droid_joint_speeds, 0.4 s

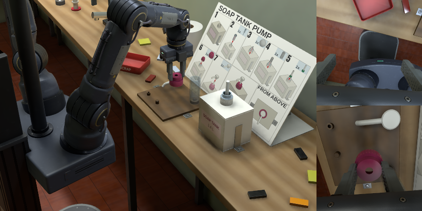R joints -18 21 -6 98 -19 66 -59, 446 -177 109, 0 0 -100, 98 -18 0, 39. L joints -38 6 -6 86 -17 99 31, 351 139 298, 0 0 -100, 0 -100 0, 110. Torso joints 523. Base. Camera -569 -1365 1024, 51 65 -56, 78 -62 -1

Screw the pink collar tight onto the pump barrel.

[0.16, -0.26, 0.10, -0.34, 0.00, 0.54, -0.94, 0.69, 0.00, 0.00, 0.00, 0.00, 0.00, 0.00, 0.00, 0.00, 0.000, 0.000, 0.000, 0.000]
